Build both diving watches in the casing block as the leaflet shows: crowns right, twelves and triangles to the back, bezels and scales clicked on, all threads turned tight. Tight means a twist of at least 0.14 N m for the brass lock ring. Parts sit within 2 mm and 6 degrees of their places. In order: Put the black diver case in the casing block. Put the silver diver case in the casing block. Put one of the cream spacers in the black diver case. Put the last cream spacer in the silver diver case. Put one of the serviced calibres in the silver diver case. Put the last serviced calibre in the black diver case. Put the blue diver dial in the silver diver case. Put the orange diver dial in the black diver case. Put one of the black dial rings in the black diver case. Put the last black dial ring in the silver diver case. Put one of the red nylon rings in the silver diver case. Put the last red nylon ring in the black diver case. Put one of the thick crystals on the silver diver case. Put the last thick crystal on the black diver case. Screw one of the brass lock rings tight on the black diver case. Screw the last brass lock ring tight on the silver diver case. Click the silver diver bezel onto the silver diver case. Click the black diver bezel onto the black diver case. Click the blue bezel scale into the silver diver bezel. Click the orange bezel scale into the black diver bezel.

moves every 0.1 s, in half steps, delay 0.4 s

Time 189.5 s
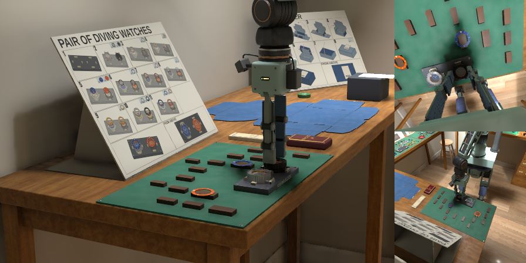C514 R534585567500600500549501587035e573449526

hold
hold
R502512501
R500504500
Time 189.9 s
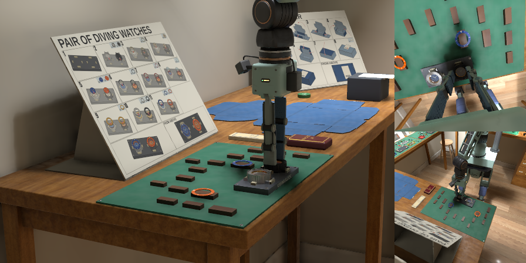C514 R534586567499600500549501587035e573449526

R500498500501500498500
R500494500
R500492500
hold
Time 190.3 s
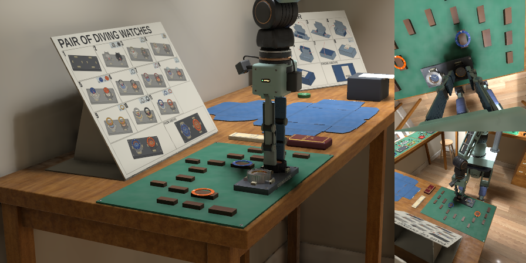C514 R534586567499600500549501587035e573449526

R500500500
hold
R499500502500500500518
R494492507
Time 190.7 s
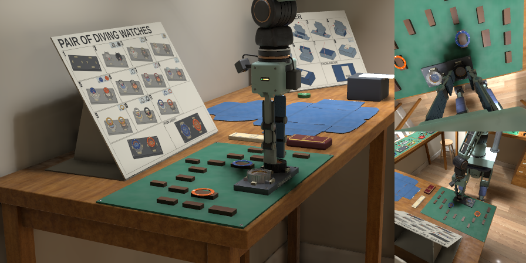C514 R534585567500600500549500587035e573449525

R486486515
R468490537
R450498559
R441508567
R445518562
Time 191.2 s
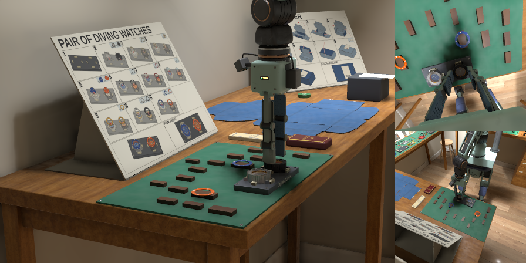C514 R534584567500600500549500587048e574449525

R463524540e467540524
R482526520e479526511
R497516505e493510504
Re499502502
